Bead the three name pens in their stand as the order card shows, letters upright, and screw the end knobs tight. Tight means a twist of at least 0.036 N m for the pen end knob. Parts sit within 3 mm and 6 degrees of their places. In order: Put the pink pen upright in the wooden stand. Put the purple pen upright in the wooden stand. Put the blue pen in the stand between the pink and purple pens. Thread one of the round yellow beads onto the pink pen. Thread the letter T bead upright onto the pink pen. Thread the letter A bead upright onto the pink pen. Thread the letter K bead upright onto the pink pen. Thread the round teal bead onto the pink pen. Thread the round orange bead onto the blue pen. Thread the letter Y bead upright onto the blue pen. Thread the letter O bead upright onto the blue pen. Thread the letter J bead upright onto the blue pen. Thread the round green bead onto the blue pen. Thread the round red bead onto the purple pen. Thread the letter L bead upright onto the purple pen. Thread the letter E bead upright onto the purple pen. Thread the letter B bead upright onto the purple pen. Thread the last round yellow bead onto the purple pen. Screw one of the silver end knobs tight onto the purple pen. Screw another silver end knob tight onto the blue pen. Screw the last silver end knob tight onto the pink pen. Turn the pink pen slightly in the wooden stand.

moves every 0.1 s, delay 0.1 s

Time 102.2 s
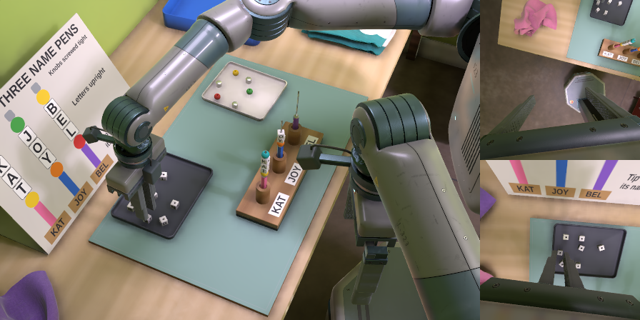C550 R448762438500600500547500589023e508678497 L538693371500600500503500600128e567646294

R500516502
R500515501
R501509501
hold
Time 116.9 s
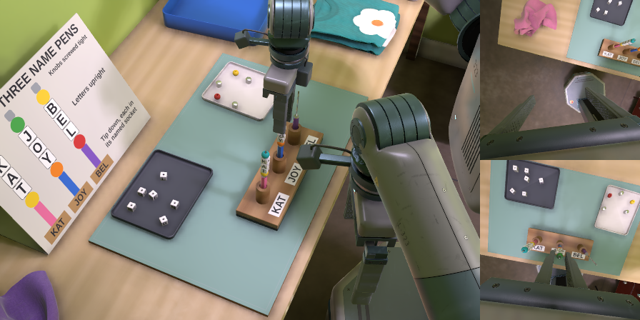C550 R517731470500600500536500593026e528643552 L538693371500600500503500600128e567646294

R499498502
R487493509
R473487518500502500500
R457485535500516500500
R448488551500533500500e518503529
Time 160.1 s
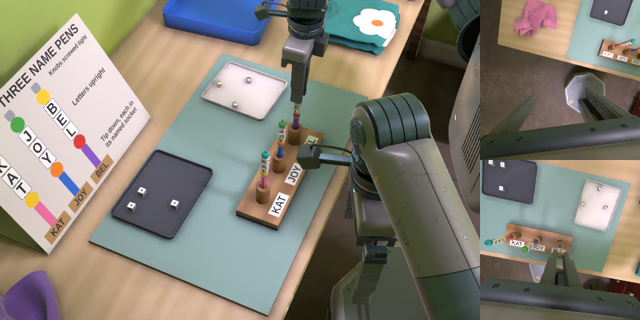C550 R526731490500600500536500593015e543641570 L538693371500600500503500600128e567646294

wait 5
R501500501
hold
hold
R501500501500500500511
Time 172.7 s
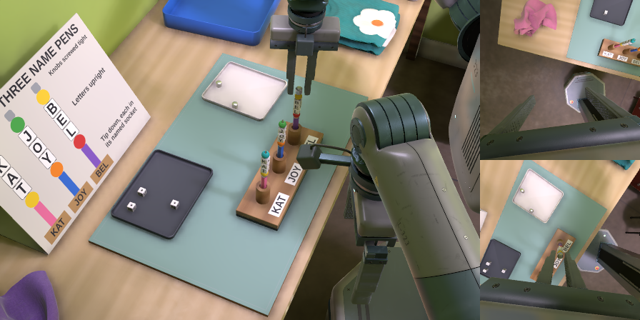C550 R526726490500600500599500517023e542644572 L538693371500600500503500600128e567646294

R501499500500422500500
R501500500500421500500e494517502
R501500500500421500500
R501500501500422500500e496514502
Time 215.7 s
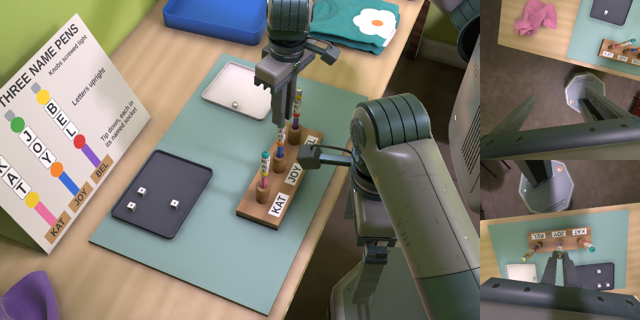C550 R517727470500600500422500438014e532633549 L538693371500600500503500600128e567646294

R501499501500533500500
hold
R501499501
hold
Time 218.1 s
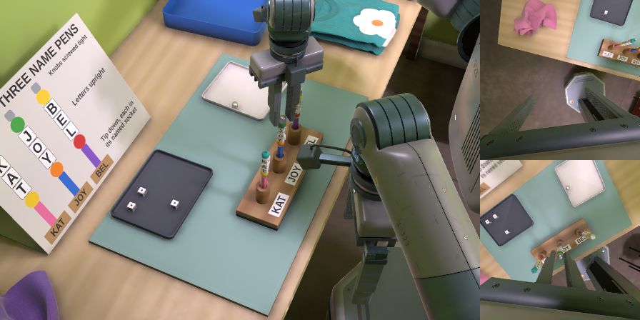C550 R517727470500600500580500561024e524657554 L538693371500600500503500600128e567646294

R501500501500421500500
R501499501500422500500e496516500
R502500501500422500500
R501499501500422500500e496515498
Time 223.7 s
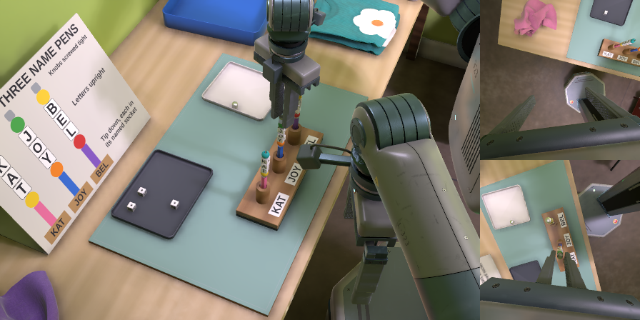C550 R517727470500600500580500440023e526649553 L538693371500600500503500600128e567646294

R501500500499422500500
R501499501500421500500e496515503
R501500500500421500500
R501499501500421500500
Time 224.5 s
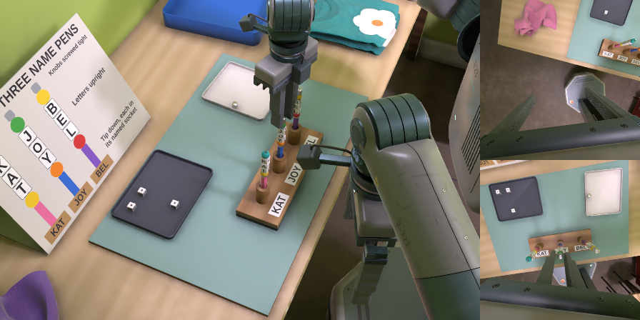C550 R517727469500600500549500587023e523659554 L538693371500600500503500600128e567646294

R501500501500421500500
R501499501500421500500e496515499
R501499501500422500500
R501499501500424501500
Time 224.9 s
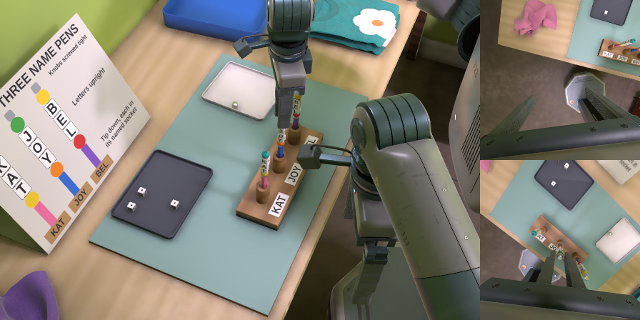C550 R517727470500600500466500594023e522664554 L538693371500600500503500600128e567646294

R501500501500443501500
R501500501500466500500
hold
R501499500
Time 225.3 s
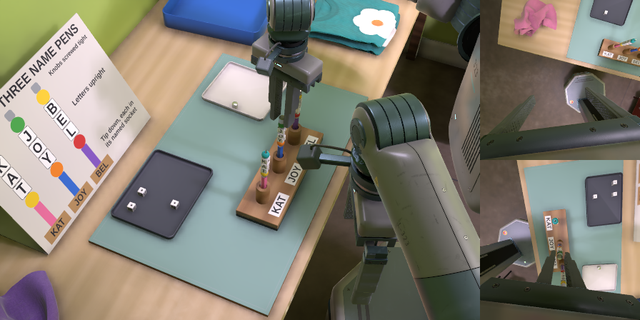C550 R517727470500600500419500559023e522667554 L538693371500600500503500600128e567646294

hold
hold
R502499501500524501488e502492501
R502500501500548501500
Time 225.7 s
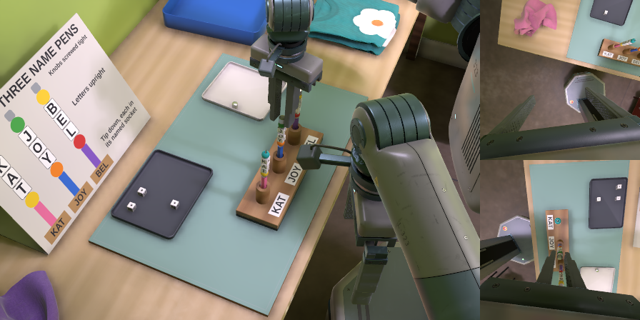C550 R517727470500600500418500557023e521667554 L538693371500600500503500600128e567646294

R502500501500568500500
R502500501500575500500e503487500
R501499500500577500500
R501499500500578500500
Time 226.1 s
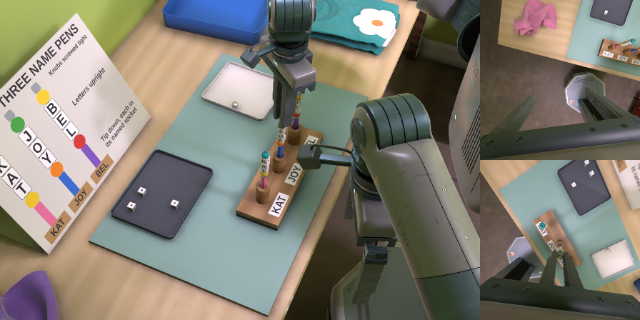C550 R517727470500600500474500597013e522663554 L538693371500600500503500600128e567646294

R501499500499578500500e504485500
R501499500499579500500
R501499501499579500500
R501499501500579500500e504484500
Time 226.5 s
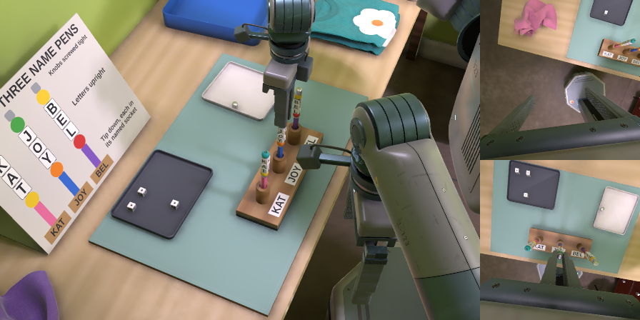C550 R517727469500600500546500589014e523659554 L538693371500600500503500600128e567646294

R500499501500578500500
R500499501500578500500
R501499501500578500500e505483498
R501499500500579501500
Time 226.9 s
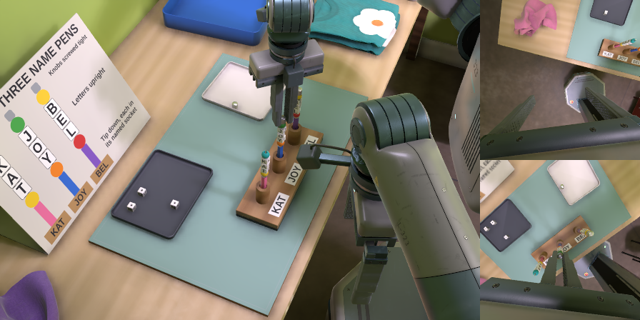C550 R517727469500600500599500513014e525653554 L538693371500600500503500600128e567646294

R501499501500579501500
R501499501500579501500e505483497
R501499501499578500500
R501499501499578500500e506482496
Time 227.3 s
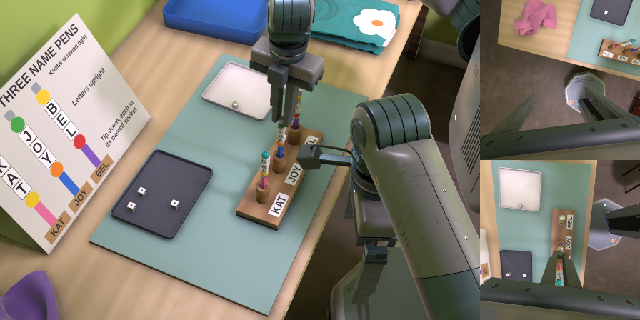C550 R517727469500600500574500433014e527647553 L538693371500600500503500600128e567646294

R500499501500578500500
R501499501500579500500e507478495
R501499501500579500500
R501499501500579500500
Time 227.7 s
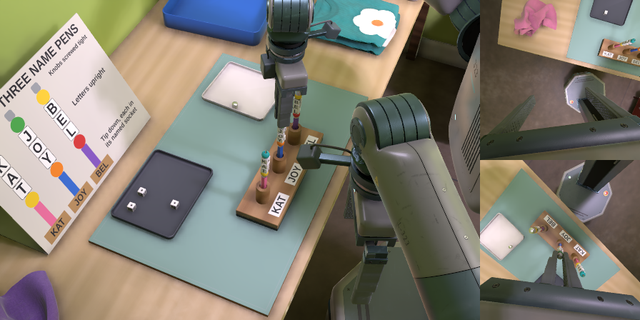C550 R517727470500600500498500400014e529641552 L538693371500600500503500600128e567646294

R501499501500578500500
R501499501500579500500e508477492
R501499501500578500500
R501499501500559500500
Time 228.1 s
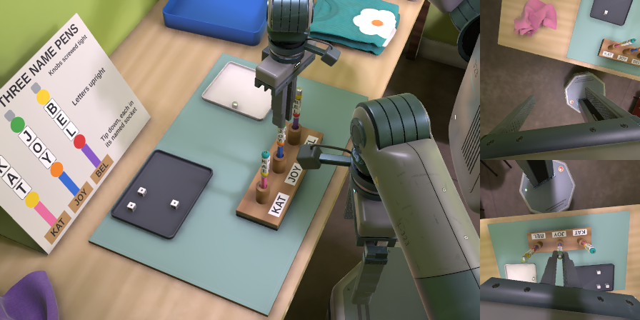C550 R517727470500600500423500436014e531634549 L538693371500600500503500600128e567646294

R501499501500536500500
hold
hold
hold
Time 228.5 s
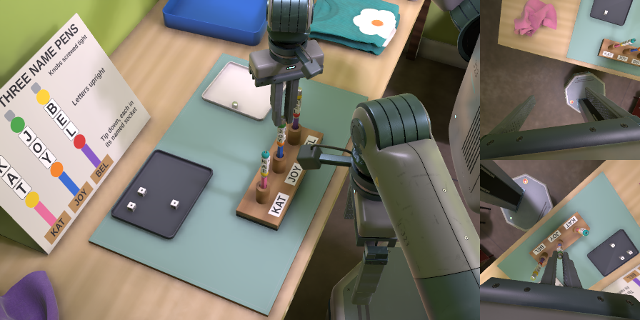C550 R517727470500600500404500472014e532631548 L538693371500600500503500600128e567646294

hold
R501499501500475501510
R501499500500450501500
R502499501500430500500e492521507
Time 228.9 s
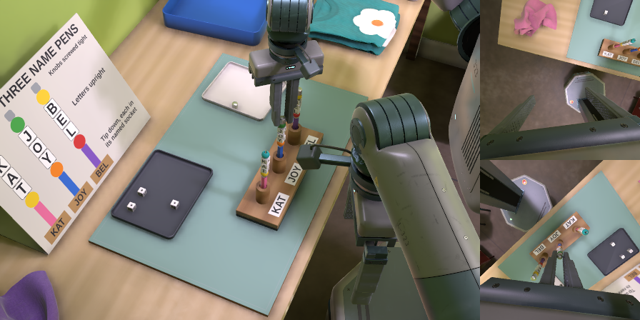C550 R517727470500600500407500462024e532633549 L538693371500600500503500600128e567646294

R501499501500423500500
R501499501500422500500
R501500501500422500500
R501500501500422500500e492521505
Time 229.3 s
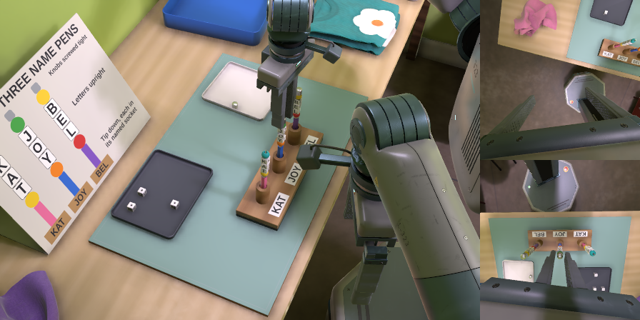C550 R517727470500600500464500407024e529640551 L538693371500600500503500600128e567646294

R501500501500422500500
R501499500500421500500
R501499501500421500500e494520504
R501499501500421500500
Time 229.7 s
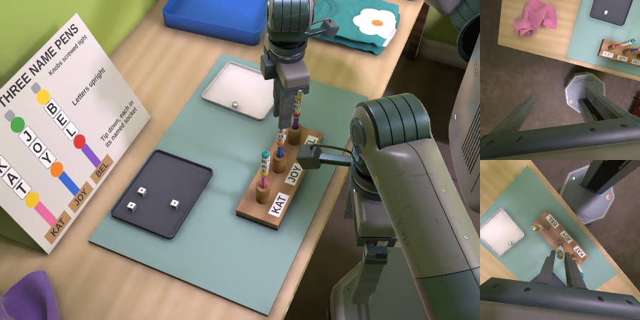C550 R517727469500600500547500412024e527646553 L538693371500600500503500600128e567646294

R501499501499422500500
R501499501500422500500e494519502
R501500500500422500500
R501500501500421500500e495516501
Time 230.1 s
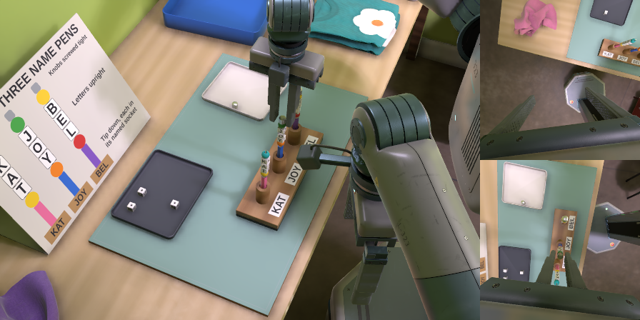C550 R517727470500600500597500478024e525652554 L538693371500600500503500600128e567646294

R501500500500421500500
R501499501500421500500
R501499500500422500500e495517501
R501499501500422500500
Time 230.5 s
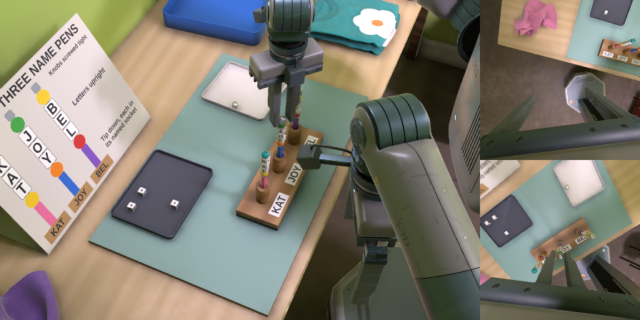C550 R517727470500600500581500559024e524657554 L538693371500600500503500600128e567646294

R501500501500422500500
R501500501500421500500e496516499
R501500501500421500500
R501499501500421500500
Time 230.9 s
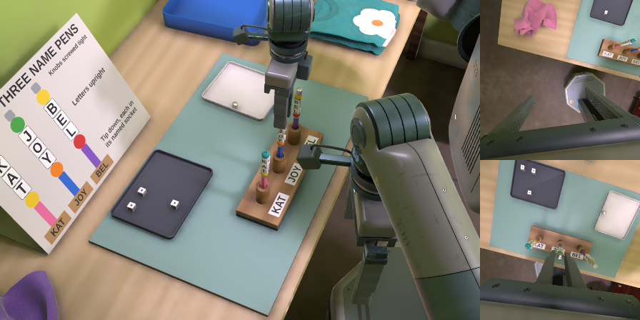C550 R517727470500600500508500600024e523662554 L538693371500600500503500600128e567646294

R502499501500422500500e497513499
R501499501500424501500
R501500500500443501500
R501500500500466500500
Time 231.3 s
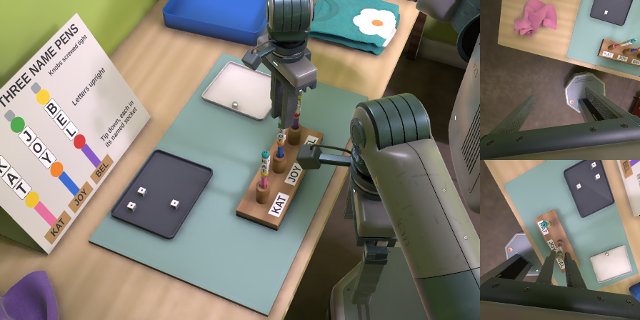C550 R517727470500600500431500573024e522667554 L538693371500600500503500600128e567646294

hold
R501499501
hold
hold
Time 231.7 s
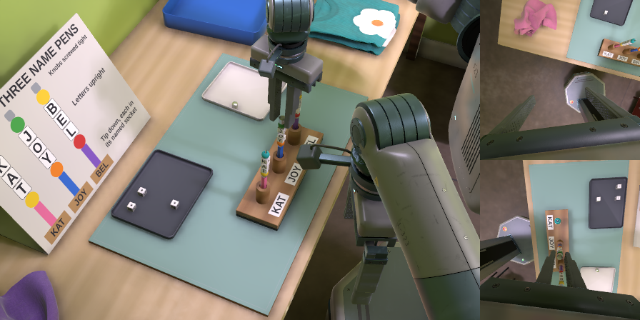C550 R517727470500600500418500557024e522667554 L538693371500600500503500600128e567646294

R501499501500500501495
hold
R501499501500500500495
R502499500500500500500
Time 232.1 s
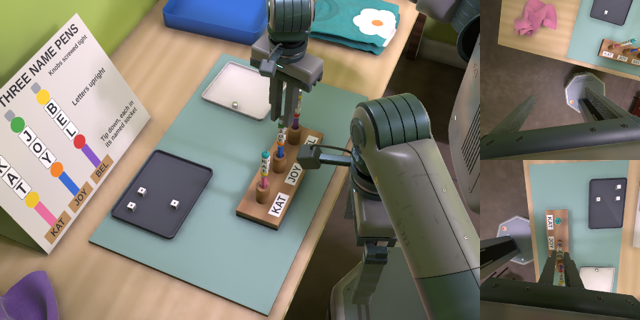C550 R517727470500600500418500557015e522667554 L538693371500600500503500600128e567646294

R501499500500500500495
hold
R501500501500503500496
R501500501500522500500
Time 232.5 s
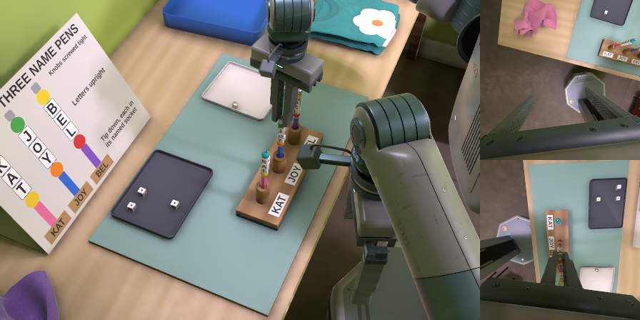C550 R517727469500600500418500558014e521667554 L538693371500600500503500600128e567646294

R502500501500545500500e502491501
R501500501500564500500
R501500501500573500500
R501500501499577500500e504487502
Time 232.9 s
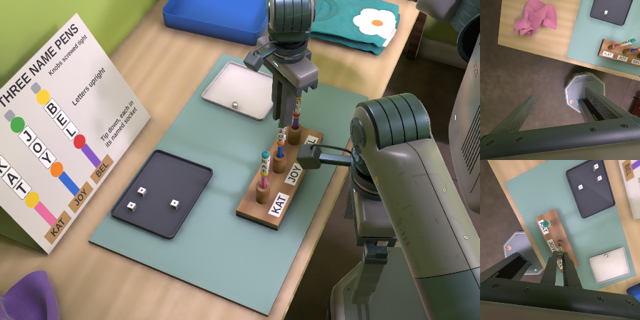C550 R517727469500600500462500592014e522664554 L538693371500600500503500600128e567646294

R501500501499578500500
R501500501500578500500
R501500501500578500500e504485501
R501500501500578500500
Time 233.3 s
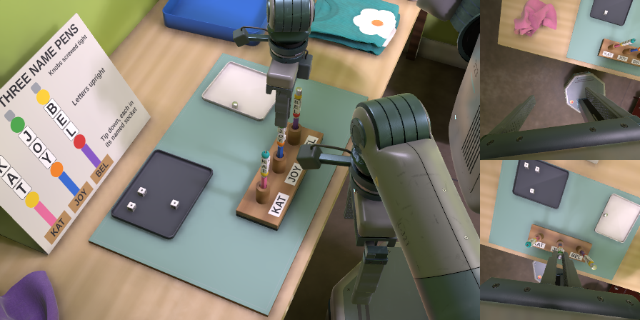C550 R517727470500600500544500590014e523660554 L538693371500600500503500600128e567646294

R501500501500579500500
R501500501500579500500e504485499
R501500500500579500500
R501500500500578501500
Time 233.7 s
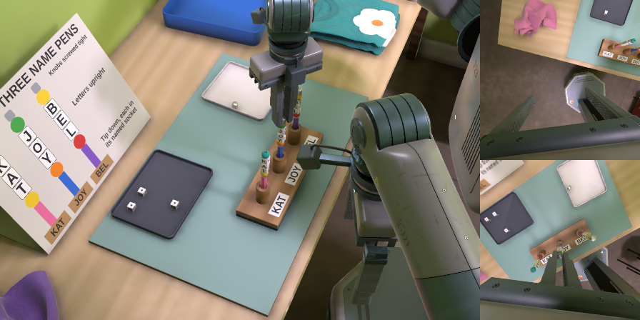C550 R517727470500600500597500525014e525654554 L538693371500600500503500600128e567646294

R501500500500578501500e504485499
R501500501500578501500
R501500501499579500500e506482499
R501500501499579500500
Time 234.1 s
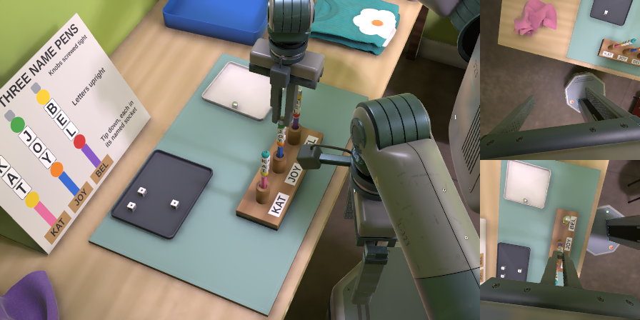C550 R517727469500600500583500444014e526649553 L538693371500600500503500600128e567646294

R501500501500579500500
R501500501500578500500e506482496
R501500501500578500500
R501500501500578500500
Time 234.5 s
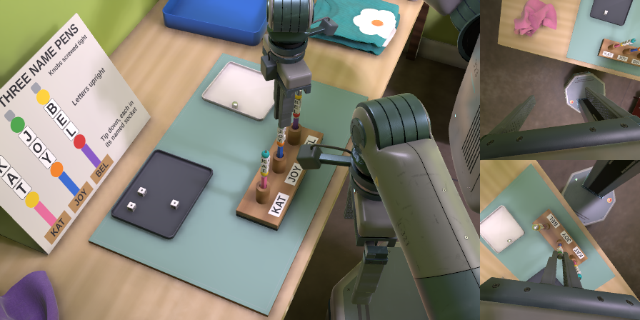C550 R517727469500600500512500401014e528643552 L538693371500600500503500600128e567646294

R501500501500578500500e507479494
R501500501500577500500
R501499501500560500500
R501499501
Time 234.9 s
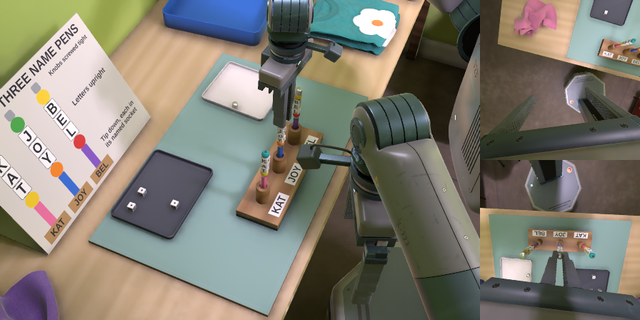C550 R517727470500600500436500423013e530637550 L538693371500600500503500600128e567646294

R501499501500516500500
R501499501500505500505
hold
hold
